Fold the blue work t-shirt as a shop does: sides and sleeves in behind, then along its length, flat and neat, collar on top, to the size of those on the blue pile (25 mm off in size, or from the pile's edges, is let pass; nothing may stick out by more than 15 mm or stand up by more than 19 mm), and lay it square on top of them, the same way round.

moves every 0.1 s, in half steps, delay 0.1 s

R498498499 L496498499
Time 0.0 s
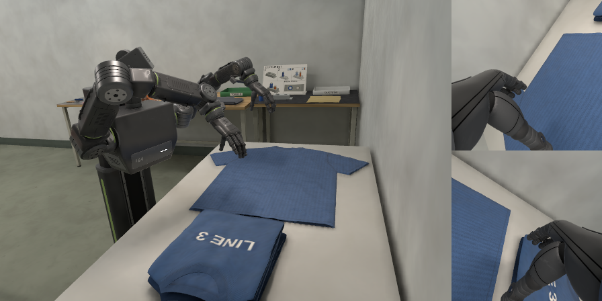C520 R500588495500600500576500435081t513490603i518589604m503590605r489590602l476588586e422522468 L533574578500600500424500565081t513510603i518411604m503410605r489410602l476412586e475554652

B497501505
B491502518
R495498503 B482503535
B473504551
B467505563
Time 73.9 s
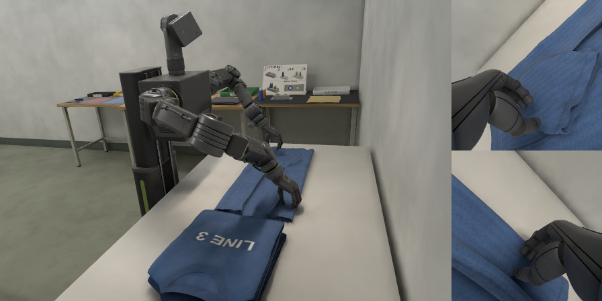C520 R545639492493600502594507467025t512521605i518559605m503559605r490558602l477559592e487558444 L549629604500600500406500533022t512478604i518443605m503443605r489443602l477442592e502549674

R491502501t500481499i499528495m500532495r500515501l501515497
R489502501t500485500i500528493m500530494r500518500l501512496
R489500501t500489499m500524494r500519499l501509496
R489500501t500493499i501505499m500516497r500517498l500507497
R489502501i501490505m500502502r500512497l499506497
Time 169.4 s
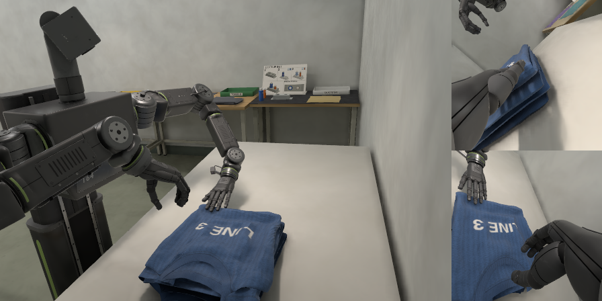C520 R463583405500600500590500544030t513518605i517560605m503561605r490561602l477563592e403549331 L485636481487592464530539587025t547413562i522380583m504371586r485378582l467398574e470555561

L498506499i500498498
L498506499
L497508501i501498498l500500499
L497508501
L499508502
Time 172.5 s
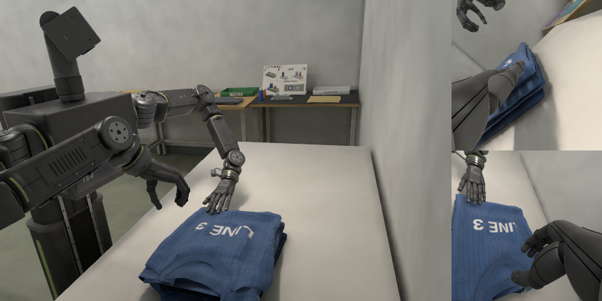C520 R463583405500600500590500544030t513518605i517560605m503561605r490561602l477563592e403549331 L485637481487592463530539587025t547413562i522380582m504372585r486378583l467400575e471556560

L498444499
L506446496r500500499
L514448490r500501500l500500499
L530454485r500501500l500500499
L543460478i501498498r499497496
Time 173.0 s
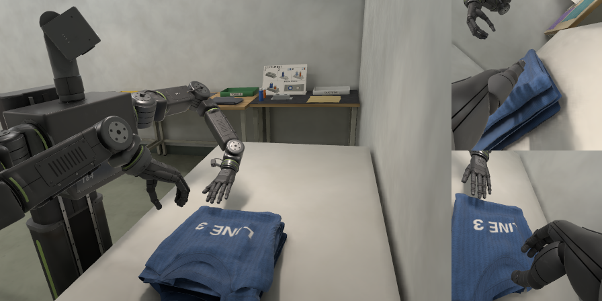C520 R463583405500600500590500544030t513518605i517560605m503561605r490561602l477563592e403549331 L487626480487592464530538587024t547413562i522381583m504372585r486383587l467398573e467552563

L555466473
L558474470i501498497
L553480471
L546486475
L531492483i500499499
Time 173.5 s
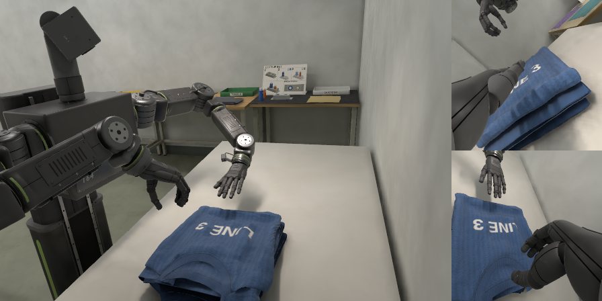C520 R463583405500600500590500544030t513518605i517560605m503561605r490561602l477563592e403549331 L498621475487592464530539587024t547413562i523381583m504372585r485381585l467397571e472554560

Li500498498
hold
Li500498498r500501500
Lr500498497
Lr500497496
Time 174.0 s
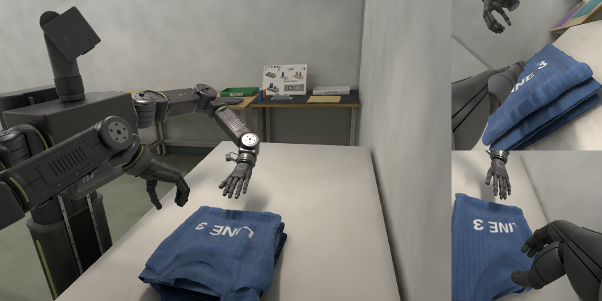C520 R463583405500600500590500544030t513518605i517560605m503561605r490561602l477563592e403549331 L500621473487592463530539587025t547413562i523379581m504372585r485382587l467397571e474554558

L498500499
L500506500
L503516499
L504528499498500499500
L505538497
L503546499
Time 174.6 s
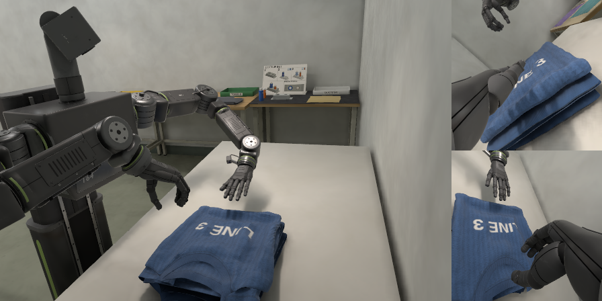C520 R463583405500600500590500544030t513518605i517560605m503561605r490561602l477563592e403549331 L501624473487592463530539587025t547413562i523379581m504372585r485381585l467397571e475555558

L501552498
L498556499
L498556499
L498550499r500501500
L498544499r500498497
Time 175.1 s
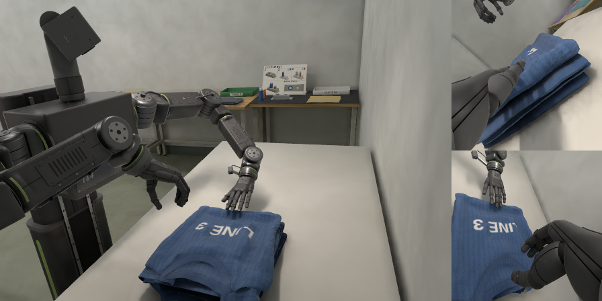C520 R463583405500600500590500544030t513518605i517560605m503561605r490561602l477563592e403549331 L501634473487592463530540587025t547413562i523379581m504372585r485381585l467397571e478559554

L498534499
L498526499
L498518499r499497495
Lr499497495
Lr500500499
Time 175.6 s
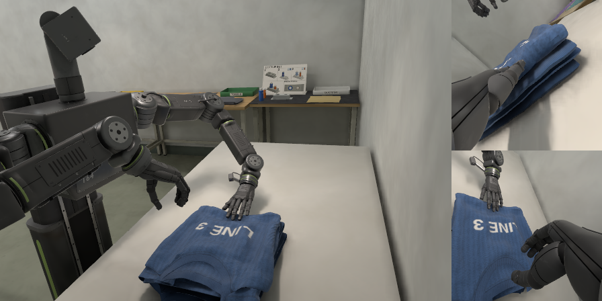C520 R463583405500600500590500544030t513518605i517560605m503561605r490561602l477563592e403549331 L501640473487592462530540587025t547413562i523379581m504372585r485380585l467397571e480562552

L497498501r500499498
L497484501r500499497
L497464501r500495492
L498446499r500495491
L498434499r500497495
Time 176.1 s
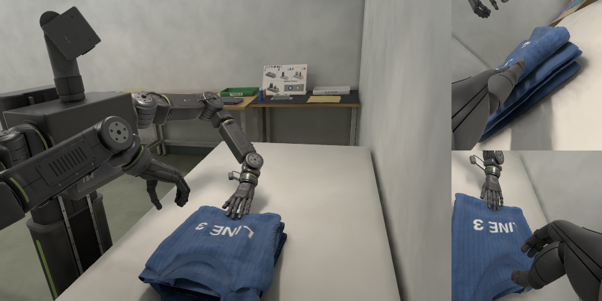C520 R463583405500600500590500544030t513518605i517560605m503561605r490561602l477563592e403549331 L501638473487592463530539587025t547413562i523379581m504372585r485379583l467397571e479562553

L508434496r500501500
L520438490
L538450481r500501502
L555464473
L564486470
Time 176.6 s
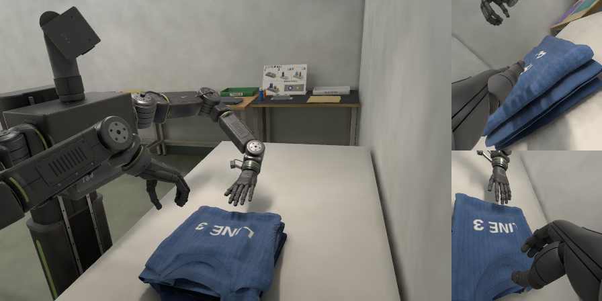C520 R463583405500600500590500544030t513518605i517560605m503561605r490561602l477563592e403549331 L505626472487592463530539587025t547413562i523379581m504372585r485378581l467397571e478558555

L567506469
L552528477
L533544483
L515552492
L505554497e506536481
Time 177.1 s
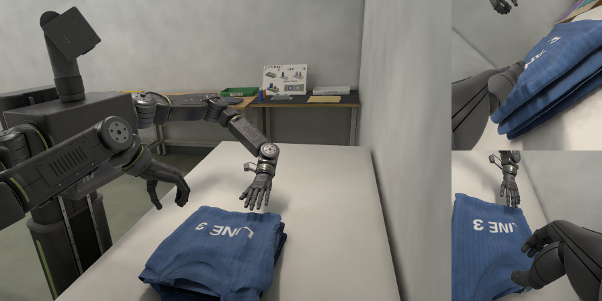C520 R463583405500600500590500544030t513518605i517560605m503561605r490561602l477563592e403549331 L516630467487592463530540587025t547413562i523379581m504372585r485378582l467397571e484562547

L500550500e503536484
L498544499e500534487
L498534499e499526489
L498526499e499522491
L498516499
